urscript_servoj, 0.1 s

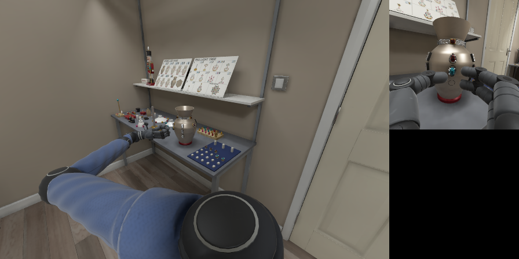R joints 78 6 95 70 -4 71 8, 553 -966 878, -83 -55 13, -55 83 -2, 24, tips 0 -24 158, 15 23 161, -15 23 160. Torso joints 431. Base. Head -72 22. Camera 85 -94 1283, 28 -88 -39, -95 -31 0
servoj([1.3700, 0.0993, 1.6642, 1.2226, -0.0685, 1.2400, 0.1414])
rq_move(214)
set_thumb([0.000, -0.024, 0.158])
set_index([0.015, 0.023, 0.161])
set_middle([-0.015, 0.023, 0.160])
set_torso([0.431])
set_base([0.000, 0.000, 0.0000])
set_head([-1.2595, 0.3897])

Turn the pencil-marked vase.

servoj([1.3845, 0.0895, 1.6606, 1.2416, -0.0534, 1.2179, 0.1232])
rq_move(196)
set_thumb([0.000, -0.032, 0.158])
set_index([0.015, 0.031, 0.160])
set_middle([-0.015, 0.031, 0.160])
set_head([-1.2579, 0.3901])
